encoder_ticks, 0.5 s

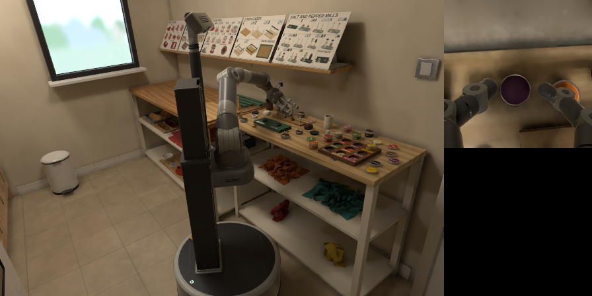R joints -88 52 -40 67 -6 48 118, 485 692 39, 57 23 -79, 40 -92 2, 53, tips 0 -40 176, 30 124 157, 0 37 178, -30 124 157. Torso joints 566. Base. Camera 3 -1243 675, 2 91 -42, 100 -5 -8
1047,2637,1594,2805,1975,2591,3396,53,0,-40,176,30,124,157,0,37,178,-30,124,157,566,0,0,2048

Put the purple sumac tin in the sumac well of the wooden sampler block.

1050,2641,1596,2800,1977,2595,3396,53,0,-39,176,30,125,157,0,37,178,-30,125,157,566,0,0,2048
